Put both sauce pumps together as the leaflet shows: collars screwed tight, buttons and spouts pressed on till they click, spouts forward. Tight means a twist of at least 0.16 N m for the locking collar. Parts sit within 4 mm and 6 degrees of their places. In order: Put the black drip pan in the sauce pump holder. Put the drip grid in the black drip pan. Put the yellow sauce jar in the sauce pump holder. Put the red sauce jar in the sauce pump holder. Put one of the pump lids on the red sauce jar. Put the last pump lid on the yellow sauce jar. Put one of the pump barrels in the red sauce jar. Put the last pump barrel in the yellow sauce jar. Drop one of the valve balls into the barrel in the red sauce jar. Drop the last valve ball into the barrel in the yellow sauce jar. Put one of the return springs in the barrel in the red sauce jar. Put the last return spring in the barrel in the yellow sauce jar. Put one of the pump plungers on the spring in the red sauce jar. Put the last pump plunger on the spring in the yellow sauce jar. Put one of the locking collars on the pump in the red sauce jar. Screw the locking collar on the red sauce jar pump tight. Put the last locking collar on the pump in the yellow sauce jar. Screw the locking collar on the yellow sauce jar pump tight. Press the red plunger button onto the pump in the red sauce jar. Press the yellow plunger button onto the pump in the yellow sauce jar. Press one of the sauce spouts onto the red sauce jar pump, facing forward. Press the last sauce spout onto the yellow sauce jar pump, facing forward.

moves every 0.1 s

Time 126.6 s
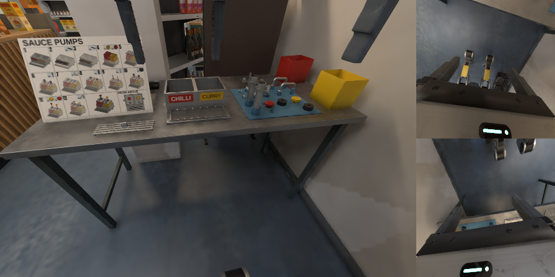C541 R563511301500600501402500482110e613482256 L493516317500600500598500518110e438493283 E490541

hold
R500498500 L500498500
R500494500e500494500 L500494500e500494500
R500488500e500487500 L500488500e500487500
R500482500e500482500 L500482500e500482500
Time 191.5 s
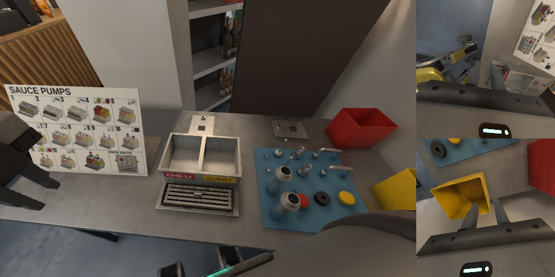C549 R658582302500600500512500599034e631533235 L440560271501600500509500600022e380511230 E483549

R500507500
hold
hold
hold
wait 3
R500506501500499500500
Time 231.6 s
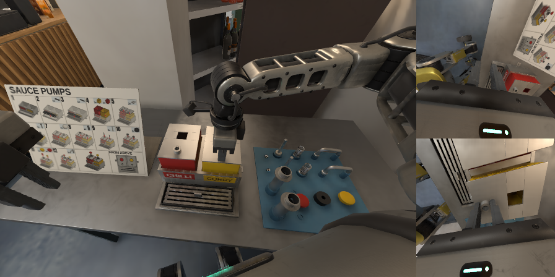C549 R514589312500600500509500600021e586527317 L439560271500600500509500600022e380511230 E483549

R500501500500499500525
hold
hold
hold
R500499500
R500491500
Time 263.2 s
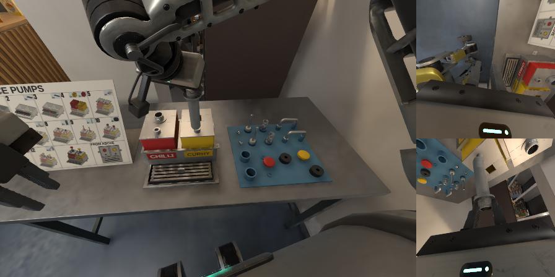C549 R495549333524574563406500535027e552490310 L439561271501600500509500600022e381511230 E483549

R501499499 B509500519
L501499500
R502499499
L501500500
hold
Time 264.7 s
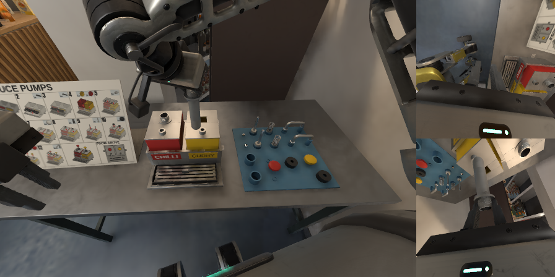C549 R495549333524574562407500536027e551490312 L440561271500600500509500600022e380511230 E483549

R504501518
R506502530500499501500
R508504536
R507508533
R505512525500499500500
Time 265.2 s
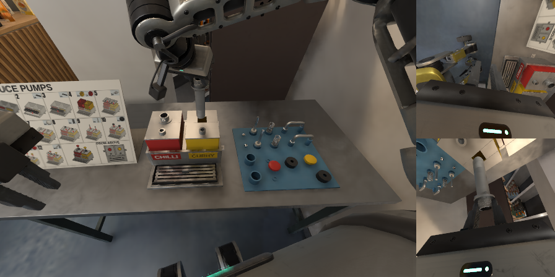C549 R499552349523575562406500535027e556494314 L440561271500600500509500600022e380511230 E483549

R503514513
R501515504
R500509500
hold
hold
R500499500
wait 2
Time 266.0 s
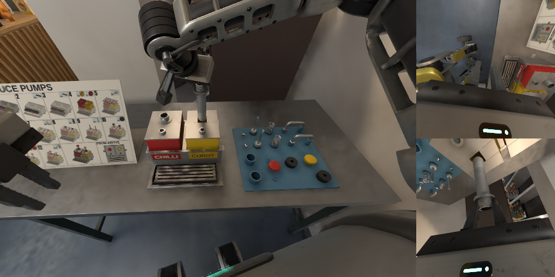C549 R499557351523575563406500534027e557497316 L440561271500600500509500600022e380511230 E483549

hold
R500502500
R500505500
R500507500
R500506500
R500504500
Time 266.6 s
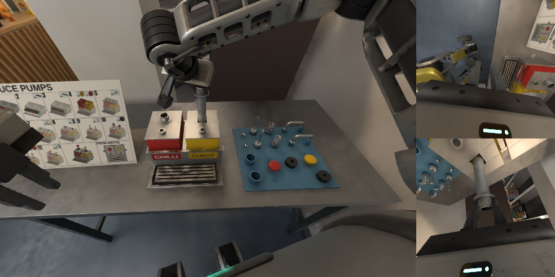C549 R499560351523575563406499534027e556499316 L440561271500600500509500600022e380511230 E483549

hold
hold
hold
R500505500
R500511500
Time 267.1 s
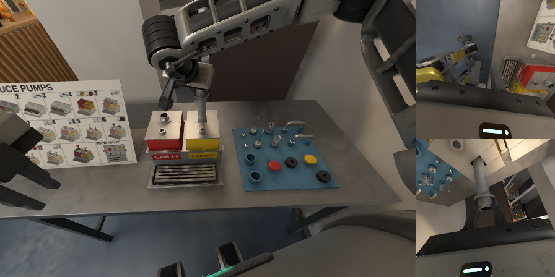C549 R499561352523575563406499534027e556499317 L440561271500600500509500600022e380511230 E483549

R499516500
R499518500
R500522500
R500524500
R500523499
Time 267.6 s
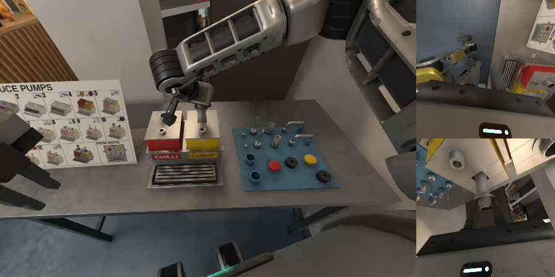C549 R499574352523575563406500534027e554505319 L440561271500600500509500600022e380511230 E483549

R501520498
R502517498
R501514500
R499512501
R499510501
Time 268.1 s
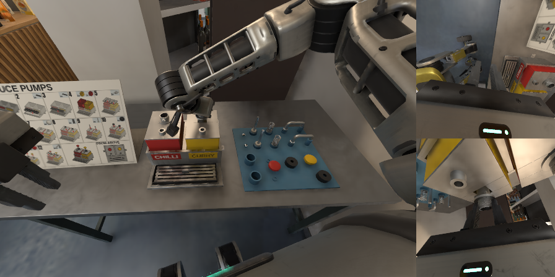C549 R499582351523575563406500534027e553510320 L440561271500600500509500600022e380511230 E483549

R499508500
R500506500
R500505500
R500505500
R500506500
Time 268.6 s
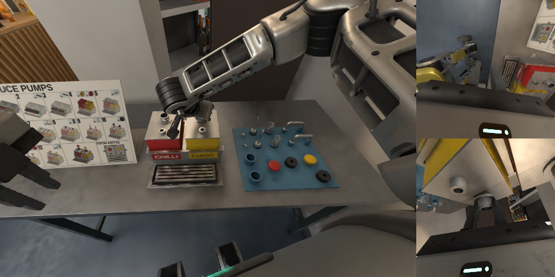C549 R499584352523574564406499535027e551512320 L440561271500600500509500600022e380511230 E483549

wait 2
R501502500
R501499500
R500498499
R499498498
R499500499
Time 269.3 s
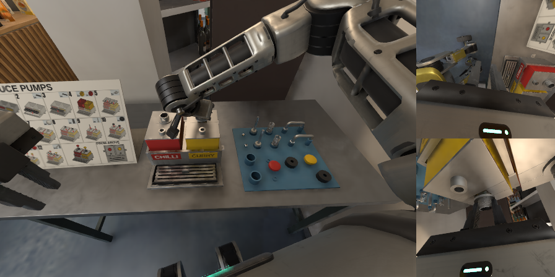C549 R499584351522575562406500534027e552511320 L440560271500600500509500600022e380511230 E483549

R500502500
R500503500
R500503500
hold
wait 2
R500501500
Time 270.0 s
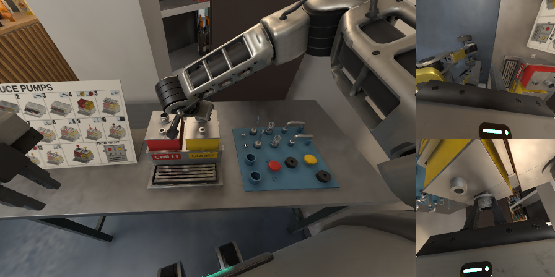C549 R499584351522574563406499534027e551511320 L440561271500600500509500600022e380511230 E483549

R500499500
R501498500
hold
R500500500
R500501500
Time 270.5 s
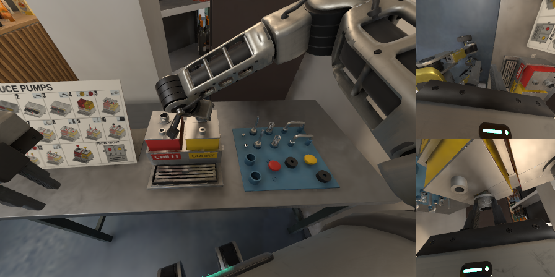C549 R499584351522575562406500534027e552511320 L440560271500600500509500600022e380511230 E483549

R500501500
R501501500
R500502500
R500502500
hold
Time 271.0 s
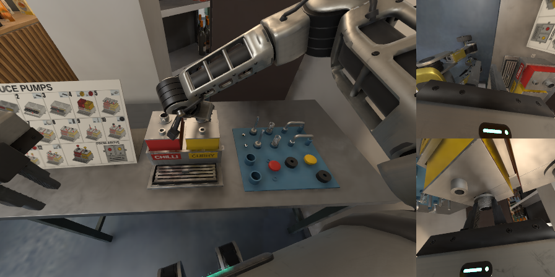C549 R499585351522575563406500534027e552512320 L440561271500600500509500600022e380511230 E483549

hold
hold
R500502500
R500504500
hold
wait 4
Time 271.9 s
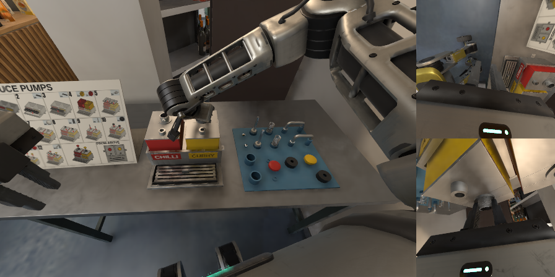C549 R499586351523575563406500534027e552512320 L440561271500600500509500600022e380511230 E483549

R499500500500500500517
hold
hold
hold
R501495500
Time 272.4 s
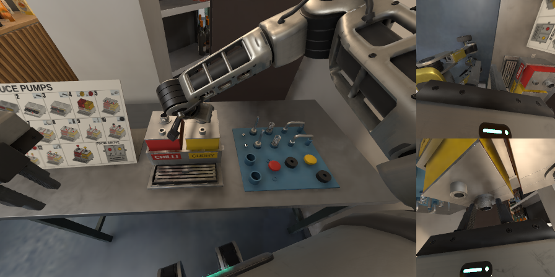C549 R499586351523575563406500534044e551512320 L440561271500600500509500600022e380511230 E483549

R501487500
R501476500500502502500
R503465501500506506500e512480495
R509467502500514513500
R516481504500526522500
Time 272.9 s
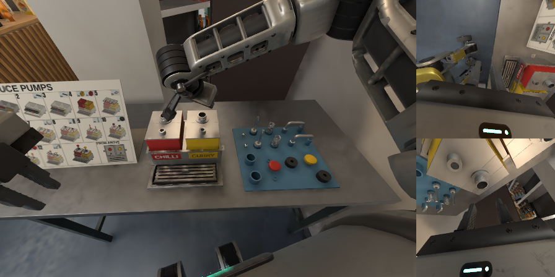C549 R501572352521577560411490544044e558505319 L440561271500600500509500600022e380511230 E483549

R521497506500534527500
R523509506500538528500
R522516506499540528500
R522519506499542527500
R523520506498543525500
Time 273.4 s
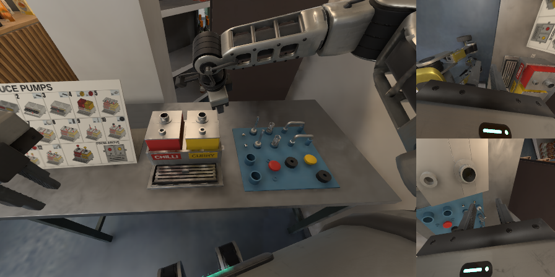C549 R515578355515589543487458590044e574513319 L440560271500600500509500600022e380511230 E483549

R523520506497544523500e524515496
R523520506497544521500
R522520505497545519500
R522520505496546518500
R522520505495546517500
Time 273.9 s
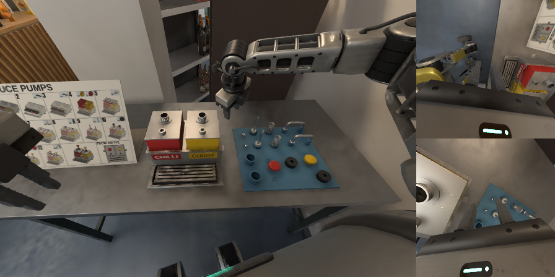C549 R527589359509596525573476564044e586522316 L440561271500600500509500600022e380511230 E483549

R523519506494547514500
R523519506493547512500e511510495
R522519505493547510500e509508495
R522519505493548509500e508508496
R520521505493543507500e504511498
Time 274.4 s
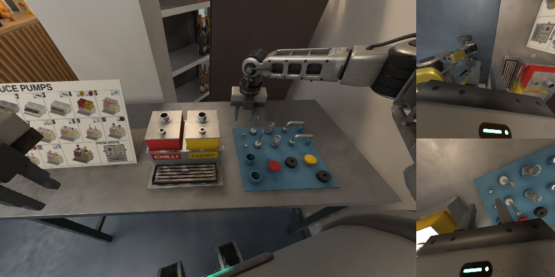C549 R538598361503600508599498490044e592528314 L440561271500600500509500600022e380511230 E483549

R517523504494535504500
R511523502495524502500
R505519501498511501500
R501512500
R500505500
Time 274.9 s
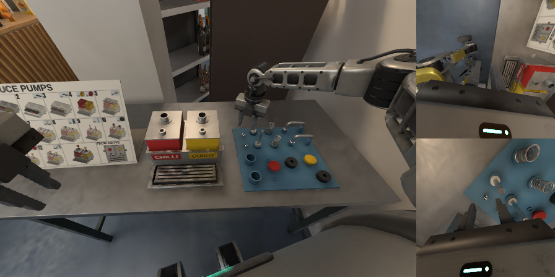C549 R544610363500600500589500454044e592534313 L440561271500600500509500600022e380511230 E483549

hold
hold
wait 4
R499509500500500500488
R499518499
R499525499
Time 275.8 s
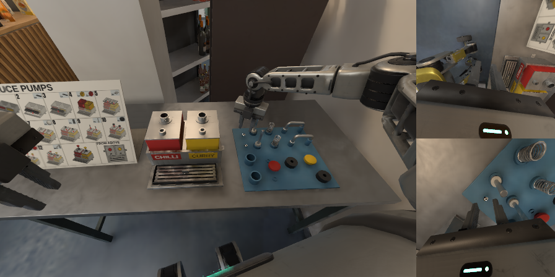C549 R543613362500600500589500454032e592536314 L440561271500600500509500600022e380511230 E483549

R499527499
R499522500
R500514500
R500507499
R500502500
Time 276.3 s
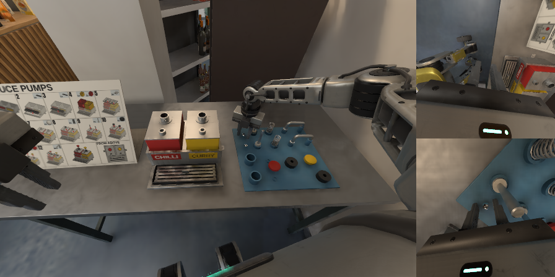C549 R543623362500600500589500454032e589540314 L440561271500600500509500600022e380511230 E483549

hold
hold
R500500500500500500468
hold
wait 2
R500498500
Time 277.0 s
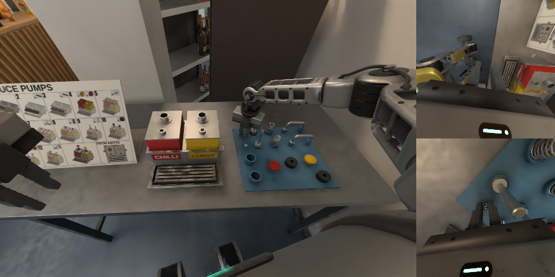C549 R543624362500600500589500454013e589540314 L440561271500600500509500600022e380511230 E483549

R500491500
R499481500
R496466500
R493454499
R486449497
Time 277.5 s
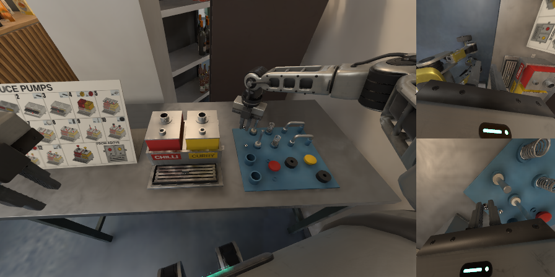C549 R542612362500600501589501454013e592534314 L440561271500600500509500600022e380511230 E483549

R478450495
R468454494e485479508 Le500501500
R460459492
R454467491
R450475490
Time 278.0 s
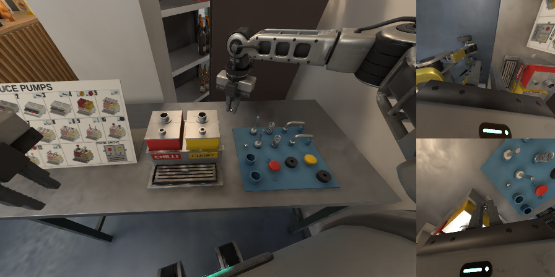C549 R525586359500600500589500454013e582524318 L440560271500600500509500600022e380511230 E483549

R447481490
R445483490
R445484489
R445484489
R445485490
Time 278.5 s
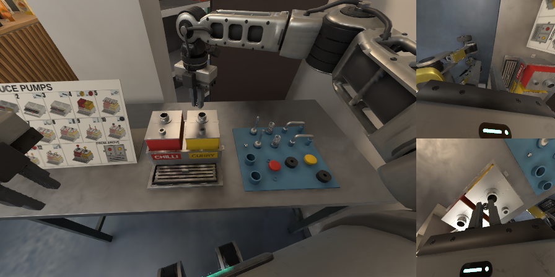C549 R493575352500600500589500454013e558520322 L440560271500600500509500600022e380511230 E483549

R446485490
R450486490
R457489491
R470498494
R482507497
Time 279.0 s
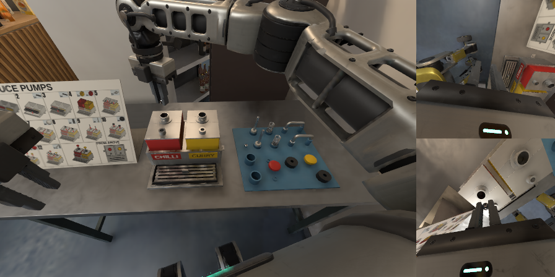C549 R468569347500600500589500454013e534518318 L440560271500600500509500600022e380511230 E483549

R492514499
R498514500
R500509500
hold
hold
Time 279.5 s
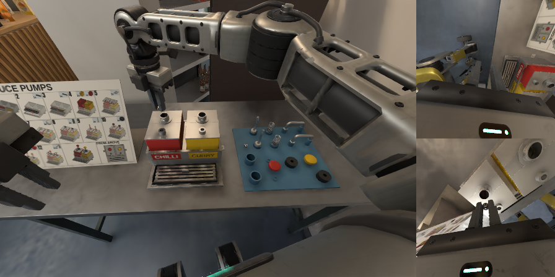C549 R466575346500600500589500454013e532521317 L440560271500600500509500600022e380511230 E483549

hold
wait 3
R502506504
R503513508
R502516507
R501515504
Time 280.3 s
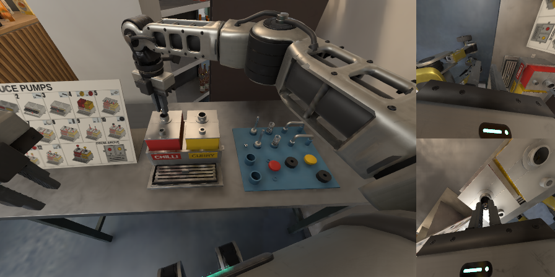C549 R467580349500600500589500454013e532523318 L440560271500600500509500600022e380511230 E483549

R501512502
R501508501
R500503500
hold
hold
R500500500500500500518
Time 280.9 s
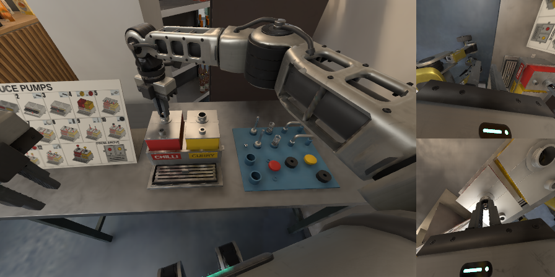C549 R467583349500600500589500454013e532525318 L440560271500600500509500600022e380511230 E483549

hold
hold
hold
R500495500
R500487500
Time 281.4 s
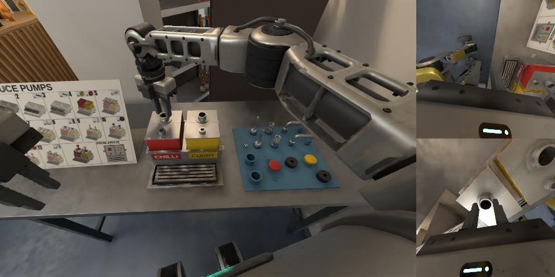C549 R467582349500600500589500454031e532524318 L440560271500600500509500600022e380511230 E483549

R505480500500501500500
R514478500500503500500
R526484499500505500500
R540495499500508500500
R551504500500510500500e553496508
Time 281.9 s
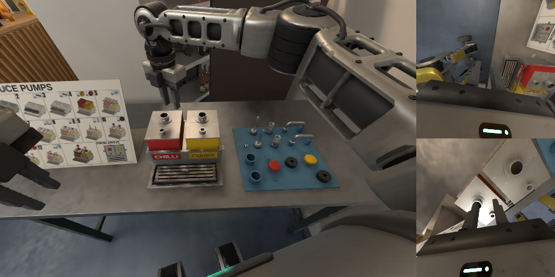C549 R478574349500600501585501447031e545520321 L440560271500600500509500600022e380511230 E483549

R557508499499511500500
R559509498499511500500
R560510499499511499500
R560510499499512499500
R560510499500512500500
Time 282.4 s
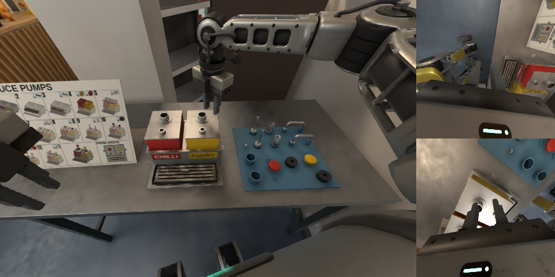C549 R510578349500600500571500430031e576520319 L440560271501600500509500600022e380511230 E483549

R559513499500511500500
R557517499499511499500
R550526499499510499500
R541538499500508500500e527511484
R529545500500506500500
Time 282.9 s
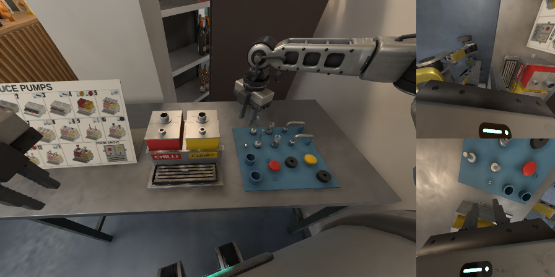C549 R537589349500600500558500418031e599526309 L440560271500600500509500600022e380511230 E483549

R516545500
R507538500500501499500
R502526500
R500514500
R500505500
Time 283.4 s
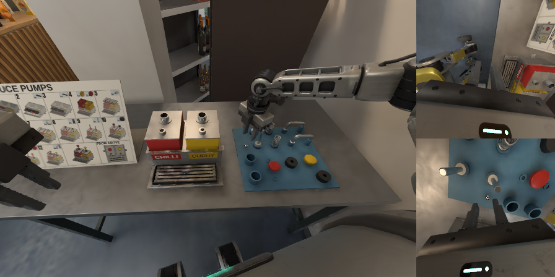C549 R544609348500600500554500416031e600532309 L440561271500600500509500600022e380511230 E483549

hold
hold
hold
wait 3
R500508498
R499517496
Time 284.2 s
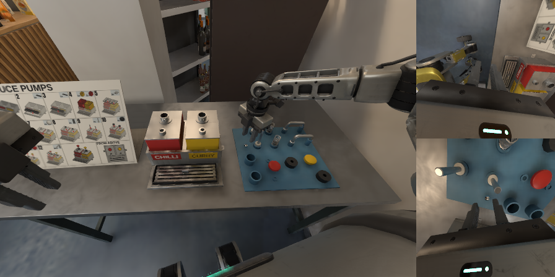C549 R544612348500600500554500416031e600533309 L440561271500600500509500600022e380511230 E483549

R499525496
R499528498
R500523499
R500514500
R500506500
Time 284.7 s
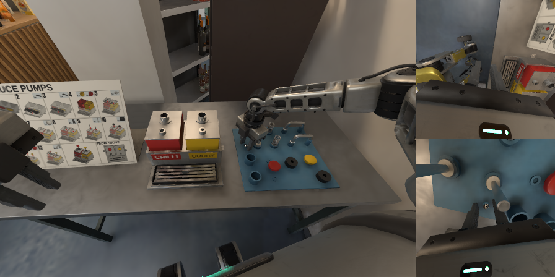C549 R543623347500600500554500416031e597538310 L440561271500600500509500600022e380511230 E483549

hold
hold
R500500500500500500468
hold
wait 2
R500499500
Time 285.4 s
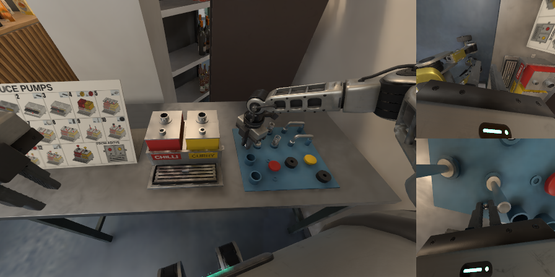C549 R543623347500600500554500416014e597538310 L440561271500600500509500600022e380511230 E483549

R500491500
R499479500
R493463500e503483500
R485450501e497479504
R473448501e488480509
